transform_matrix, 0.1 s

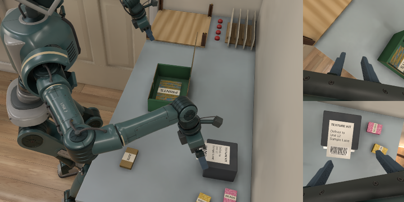R 472 -544 134, 29 -15 -95, -15 -98 11, 107. L 504 130 144, 41 -3 -91, -8 -100 0, 40. Base. Camera 148 -1061 995, 20 66 -72, 96 -29 0
right matrix: 0.946 -0.148 0.288 0.472 -0.109 -0.983 -0.148 -0.544 0.305 0.109 -0.946 0.134; gripper: 0.107
left matrix: 0.908 -0.081 0.411 0.504 -0.075 -0.997 -0.031 0.130 0.412 -0.003 -0.911 0.144; gripper: 0.040
base: 0.000 0.000 0.000

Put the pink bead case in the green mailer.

right matrix: 0.890 -0.308 0.337 0.503 -0.261 -0.949 -0.177 -0.601 0.374 0.070 -0.925 0.134
